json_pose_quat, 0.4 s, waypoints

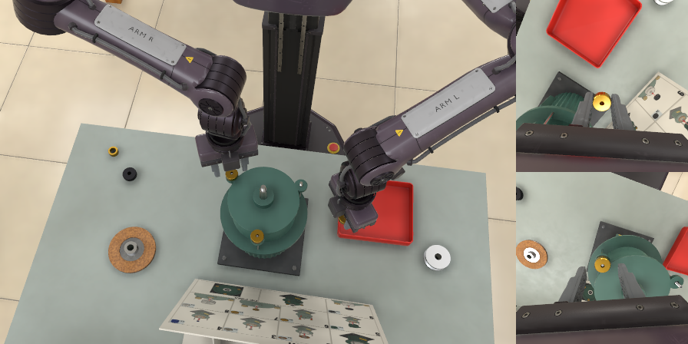R 415 -70 257, 0 0 -100, -39 92 0, 47. L 461 182 189, 0 0 -100, 85 52 0, 26. Base. Camera 842 75 1178, -42 -8 -90, -16 99 -2
{"right": {"position": [0.415, -0.070, 0.257], "rotation": [0.001, 0.197, -0.980, 0.002], "gripper": 0.047}, "left": {"position": [0.461, 0.182, 0.189], "rotation": [0.000, -0.488, -0.873, 0.002], "gripper": 0.026}, "base": [0.000, 0.000, 0.000]}

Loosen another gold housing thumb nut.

{"right": {"position": [0.415, -0.069, 0.228], "rotation": [-0.002, 0.196, -0.981, 0.001], "gripper": 0.013}, "left": {"position": [0.481, 0.224, 0.136], "rotation": [0.001, -0.604, -0.797, 0.000], "gripper": 0.013}}
